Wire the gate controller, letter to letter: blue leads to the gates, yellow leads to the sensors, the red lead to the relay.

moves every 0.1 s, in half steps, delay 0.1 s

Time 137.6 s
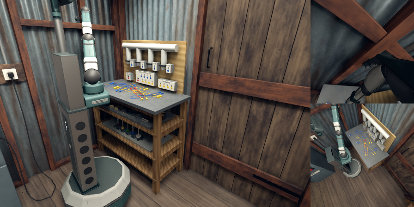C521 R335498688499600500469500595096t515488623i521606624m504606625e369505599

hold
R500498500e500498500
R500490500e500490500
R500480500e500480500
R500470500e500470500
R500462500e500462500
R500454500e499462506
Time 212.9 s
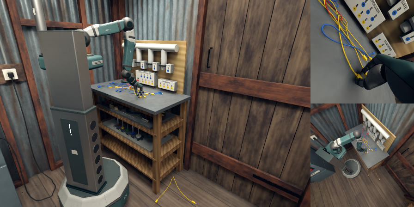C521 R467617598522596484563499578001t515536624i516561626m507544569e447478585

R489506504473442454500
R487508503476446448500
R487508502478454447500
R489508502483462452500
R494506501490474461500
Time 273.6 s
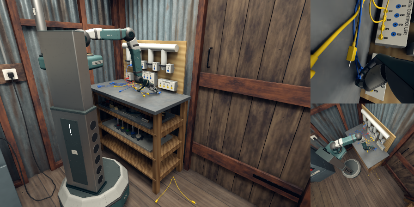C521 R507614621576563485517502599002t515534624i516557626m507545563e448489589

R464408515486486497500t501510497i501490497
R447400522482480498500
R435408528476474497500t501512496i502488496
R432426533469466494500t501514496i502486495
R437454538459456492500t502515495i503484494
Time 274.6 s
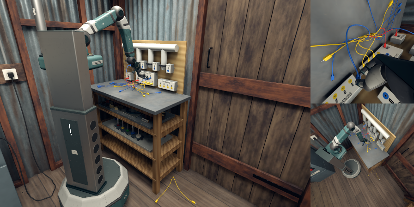C521 R481586639587549507461558572000t514535624i522556626m507545563e427458596

R483526594479462494500t506518494
R496526597486474497500
R510522582492484498500t508518493
R518514561
R517508536500498500500
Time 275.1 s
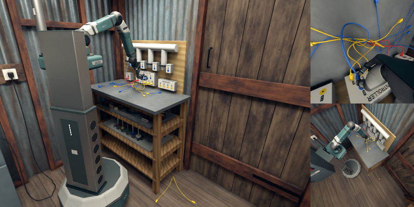C521 R479592660585548523448569549000t513535624i522555625m507545563e425467604

R512504521t508515495i497483493
R506502509t508513496i496485494
Rt506508498i496491496m500500499
Rt502508498
Ri501492497
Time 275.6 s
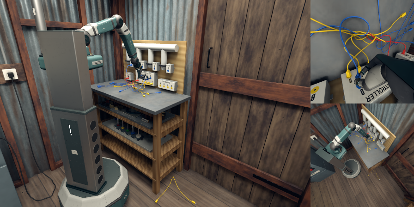C521 R482593666585548523447569549002t520534624i516557625m507545563e425471605

Rt499509497
hold
R500500502
R501498504493498503500
R505498507487494505500
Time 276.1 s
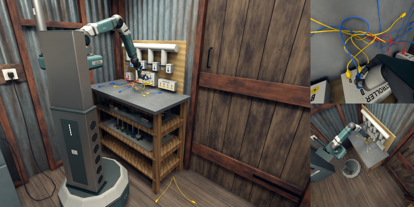C521 R482593666585548523447570549002t519534624i516557625m507545562e425471606

R506498511482492507500t498509498
R506500509482492507500
hold
R502498502
R503498505500500502500
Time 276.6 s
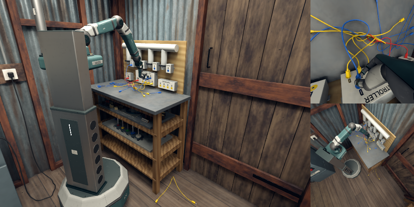C521 R483593668581555522441572537002t517534624i516557625m507545562e425472606

R505500505
R505500505500500500500
R505500505
R505500505t500511497i502489497
R505500505t500513496i502488496
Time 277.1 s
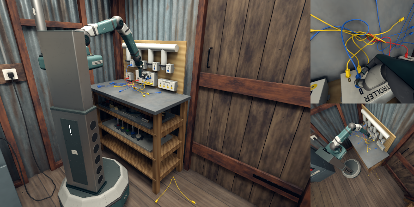C521 R483593668581555521441572537002t517534624i516557625m507545562e426473606

Rt500514495i503485495
Rt500516494i503483493
Rt500518493i503480492
R500500500500500500500
R495500495
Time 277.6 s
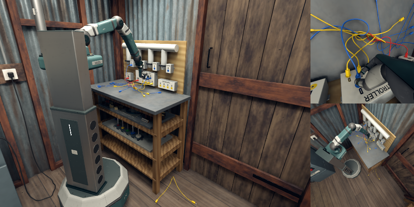C521 R484593669581555521441572537001t518535624i518557626m507545562e426473606

R493502493i501480491
R493500494t501512496i499485494
R496500497t502506498i497490496
Rt504507498
Ri500491497
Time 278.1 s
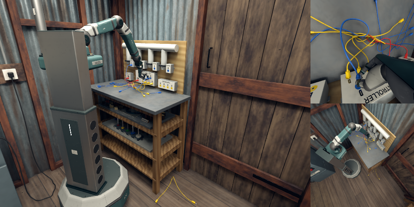C521 R482593667581555521441572537002t515534624i517557626m507545562e425472606

hold
hold
hold
hold
R502498500499504504500
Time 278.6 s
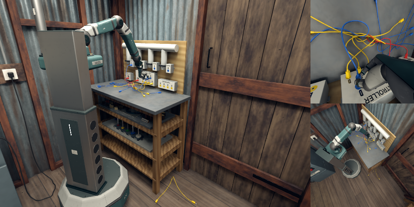C521 R482593668581555521441572537002t517534624i516557626m507545562e425472606

R502498500499506506500
R504498501499508506500
R504498501499508506500
hold
hold
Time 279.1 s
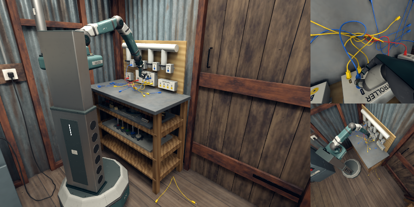C521 R483593668579559516440570539002t517534624i516557626m507545562e426472606

R502500502
R505500505
R507500507t500509497
R505500505
R504500503
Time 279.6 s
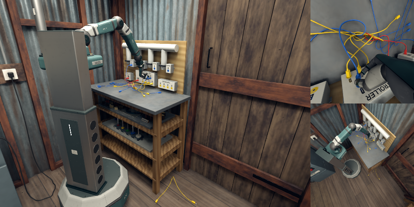C521 R484593668579559516440570539002t517534624i516557626m507545562e426473606

Rt500510497i502489496m500500501
Rt500512496i502487495
Rt500514496i503485495
Rt500519493i503481492
R505500505t501528488i505472486
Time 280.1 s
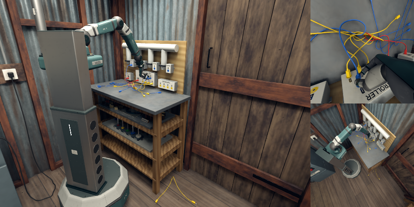C521 R484593668579559516440570539001t517535624i516557626m507545563e426473606

R509500508t502529487i506471485
R517498516500502500500t502529487
R526496524
R524496523
hold
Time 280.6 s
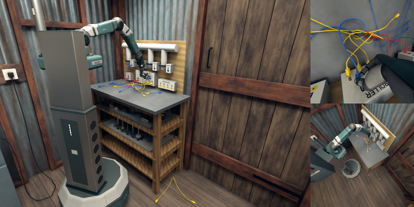C521 R486593671579560515440570539000t520536623i516557626m507545563e427476607

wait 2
Rt498527488i506470484
hold
Rt498521492i504476490
R507500506t499507498i501492498
R504500503500500500500t500499500i499501500
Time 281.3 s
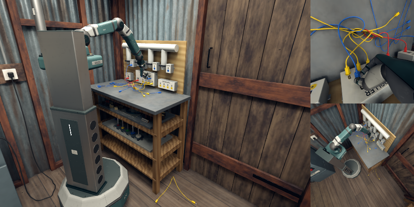C521 R486592671579560515440570540000t521536623i517558626m507545563e427476607

Rt500497500i499502499
R502502500
R495504493505498495500
R489504485511494488500
R482508476517488479500
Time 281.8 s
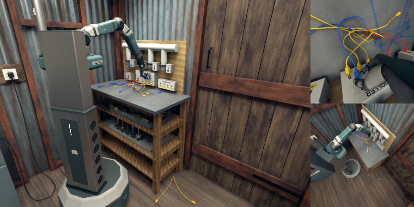C521 R486593670581556518442570541004t521533623i516560625m507545563e426474606

R481510472520486473500
R483510472517488477500
R488508479512492482500
R494504491t500501500
R496502497503500496500t498500500i500501500m500500502
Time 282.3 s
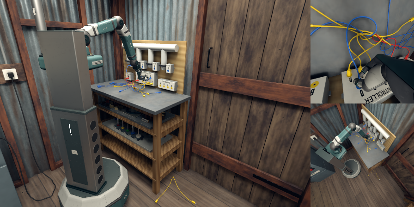C521 R482595665587538532451574545004t521534623i516560625m507545563e426473606

Rt496499500m500501504
R500500500500500500500t496499501m500499505
Rt496502501i500496500m499498509
hold
Rt498504500i500495500
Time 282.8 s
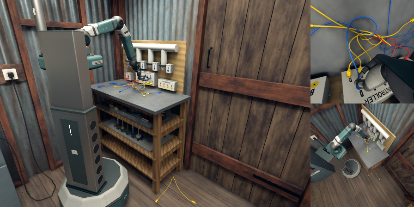C521 R482594665587538532451574546001t516534624i516558625m506543573e426473606

Rt499505500i500495500
Rt500503500i501495500
Rt500504499i500497499
Rt501512496i502489496m500500498
Rt500510497i501491497m500500497
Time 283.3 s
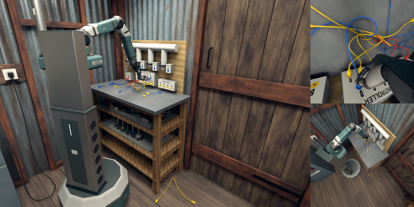C521 R482594665587538532451574546000t516538624i516555626m506543573e426473606

Rt500510497i501490497
Rt501511497i502490497m500500497
Rt500509497i501491497m500500497
Rt500510497i502490497m500500497
Rt500512496i502488496m501500497
Rt501514495i503486494m501500497
Rt501516494i503484493m500500497
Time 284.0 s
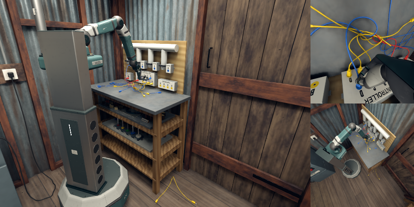C521 R482594665587538532451574546000t516538625i516554626m506543567e426473606

R502498500t501518494i503483493m500500497
R502496502t500512496i501488496m500501498
Rt499510497i498490496m500501498
Rt499512496i497488495m500501499
R507498507t500514495i500485494m500501499
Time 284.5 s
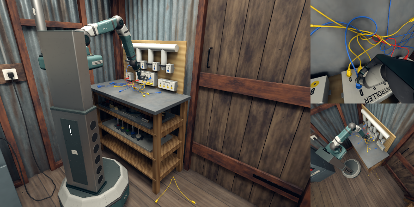C521 R482594665587538532451574546000t516539624i517554626m507544563e426472606

R510498510t500511496i501488496
R513496515t499507498i501493498m500500502
R516496520m500499504
R520494522m500499505
R522494523i501493497
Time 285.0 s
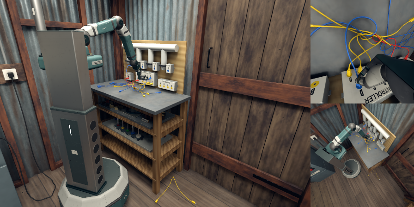C521 R482594665587539531450574545000t517539625i516553626m507544566e426473606

R522494523m500500502
hold
hold
Rt498509497i501493498
Rt498510497i501492498
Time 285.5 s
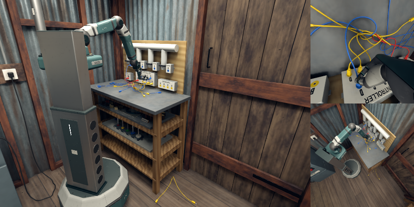C521 R483594666587539531450574545000t518539625i517552625m507544568e426473606

hold
Rt498509497i501494498
hold
hold
R518494520
R516488522
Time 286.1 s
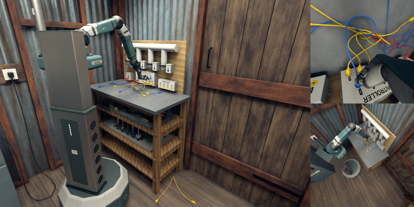C521 R482593666587539531450574545000t518538625i517551625m507544568e426473606

R518490522
R520492520
hold
R521496519
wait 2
R514496513502500498500t498507498i500496499m500500501
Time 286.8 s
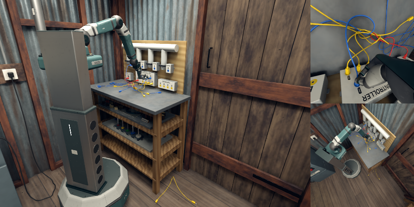C521 R482592667586539531450574545000t518538625i517551625m507544568e426472606

R509498508500500500500t498498499i499505500m500500503
R507500506t497489499i498514500m500500505
R504500503t498486500i498518500m500500505
R494496499t498487500i498518500m500500502
R480492490500498500500t500494500i499510500m500500501
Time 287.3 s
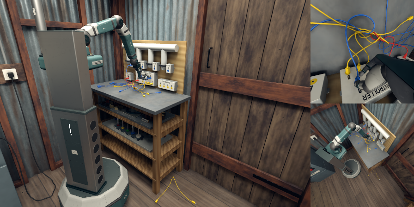C521 R482592667586540532450574545015t515526624i515568625m507544574e425471606

R466486479t500498500i500502500
R457484463502500502500
R458488436505508503500
R465492413509516504500i500499500
R482498400517526508500
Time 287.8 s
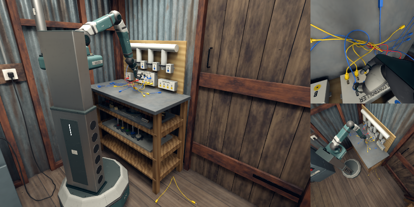C521 R472589654587540529450571550019t515524624i515571625m507544574e423462603

R496504401522536511500
R512504421529544516500
R524502444537550518500
R533500458543552519500
R538500465545552519500
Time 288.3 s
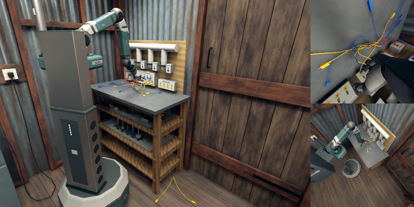C521 R475590634587548506469545584018t515524624i515570625m507544574e429462597

R544506472545548519500
R553518480542544517500
R568540489532536513500
R584556499523528509500
R589568506515522505500
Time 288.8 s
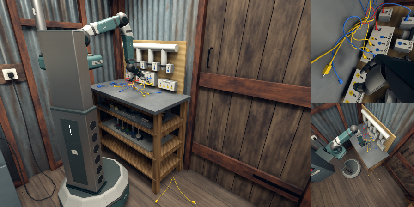C521 R491598630580560493500512599018t515524624i515570625m507544574e439473594

R584568511512516502500
R561554510506510501500
R540534506504506501500
R518516504
hold
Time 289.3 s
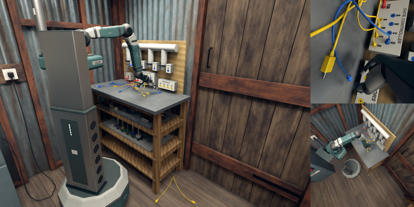C521 R505610631578562489509505599018t515524624i515570625m507544574e445488593

R500500502
hold
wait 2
R506508499
R515518499500502500500
R519530496
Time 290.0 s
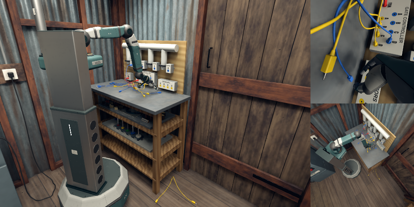C521 R507611631578562489509506599018t515524624i515570625m507544574e445490593

R519536496500502500500
R513532497500502500500
R506520499
hold
hold
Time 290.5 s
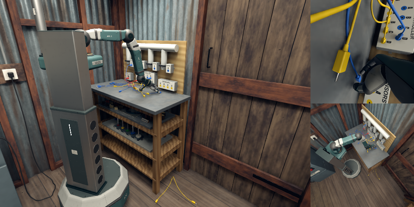C521 R510618631577562488511506599018t515524624i515570625m507544574e447497592

hold
Rt500505500i500496500
hold
R500502500t500505500i500496500
Rt500504500i500496500
Rt500504500i500496500
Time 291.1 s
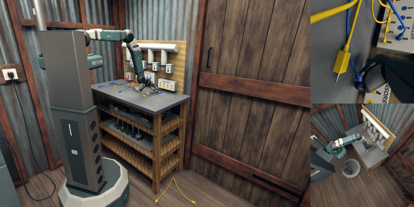C521 R510618631578562488511506599011t515529624i515566625m507544574e446497592

Rt500504500i500495500
R500500500t500504500i501495500
Rt500504500i501495500
Rt500504500i501494500
Rt499500500i500496500
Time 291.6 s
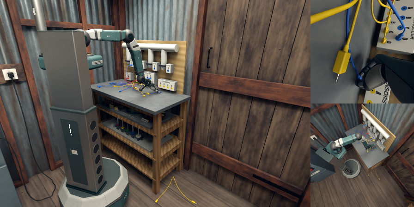C521 R510618631578562488511505599003t515534625i516561626m507544574e446497592

Rt500503498i500495498m500500499
Rt501504498i501496498m500500497
R500500498502502500500t501507499i501495499
R499500494504504501500i501495499m500500497
R500502492506504501500t500505499m500500497
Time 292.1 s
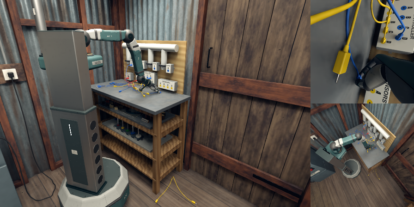C521 R510618630577563488512504599002t516536625i516560626m507544571e447497592

R502502490506506501500i501494498
R502502492506504501500
hold
hold
Rt500506499i501492498
Rt501511497i502487496m500500499
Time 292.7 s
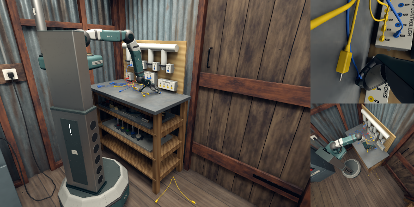C521 R510618629577563488515500599002t515536624i516560626m507544569e447497592

Rt501518494i503481493m500500497
Rt502520493i504479492
Rm500500497
R500500500m500500497
R498492500
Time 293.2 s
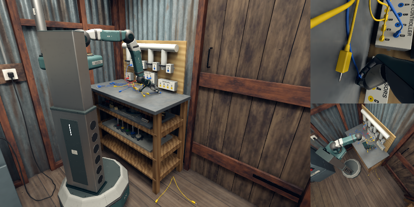C521 R510618629577563488515500599000t515537624i517559626m507544565e447497591

R496478499496498499500
R490452498492496498500t502516494i501482493m500501499
R479428494490492498500t501510497i499487496
R456414487486490497500t502509497i500488496
R435410481484486497500t502511496i501486495
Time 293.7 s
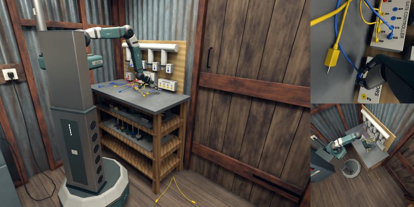C521 R506606628578562488511506599001t515537624i516560626m507545563e444481591

R423412478481480494500t502513495i502484494
R420420480475476493500t502516494i503483493
R433440488463468490500t502518494i504481493
R451460498453460488500t502520493i504480492
R468476508448452485500
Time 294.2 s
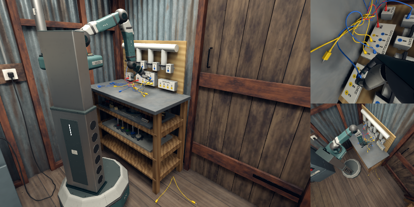C521 R488586624584554493489530595000t516537624i518559626m507545563e434459590

R477484514446448485500t501516494i500482492
R485480525450448486500t502517493i500480491
R490472539455450489500t502518493i501479491
R500454561467458491500
R508440581477466493500
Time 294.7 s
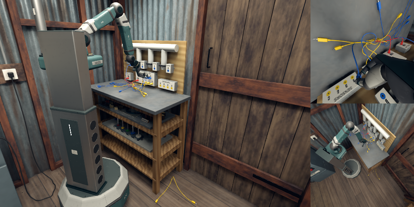C521 R483580632590543512459569560000t517537624i516559625m507545563e426451590

R518438591487474495500
R523448588492482498500
R528468573496490499500
R528486553
R522498533500498500500
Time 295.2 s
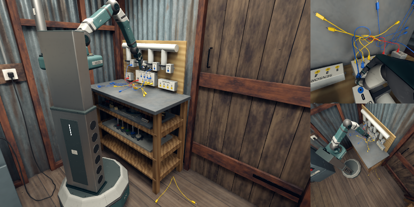C521 R488567652588542524452575545000t517537624i516559625m507545563e422449592

R514502521t499513496i502485495
R506500509t499508498i502490497m500500499
R502500502
Rt499508497
hold
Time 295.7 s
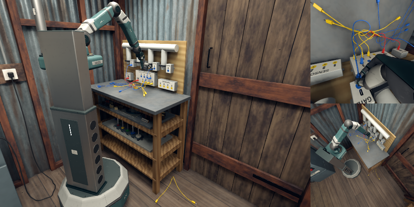C521 R491567657588542524452575545001t517537625i516560626m507545562e424452594

hold
R504498503499502504500
R507496506496504507500
R509496508496506509500
R507498507496506509500
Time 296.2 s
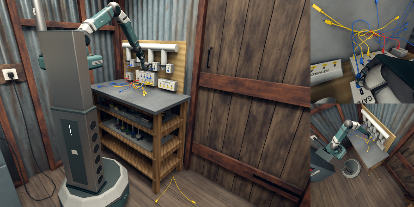C521 R492567658587545522450574545001t517537624i516560626m507545562e424453594

R504498503
R502498502500502502500
R504498503
R505500505
R505500505t498508498i501488496
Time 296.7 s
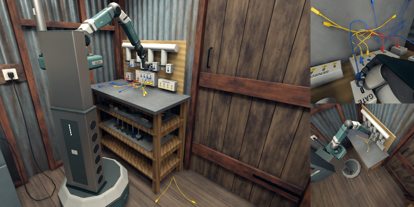C521 R493567659586548519449573545001t517537624i516560626m507545562e424453594

R505500505
hold
Rt498510497i502487496
Rt499512496i503485495m500500501
Rt499514495i503483494
